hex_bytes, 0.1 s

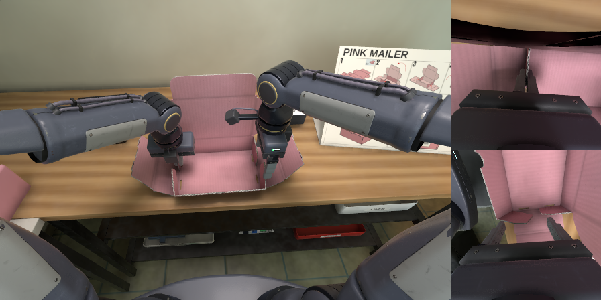R 100 439 358, -1 100 5, -7 -5 100, 90. L -138 503 397, -1 98 21, 100 0 7, 3. Base. Camera 540, 0 75 66, 100 0 0

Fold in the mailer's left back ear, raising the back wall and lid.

80582B8328008008002E1800800800800800800F67800800800
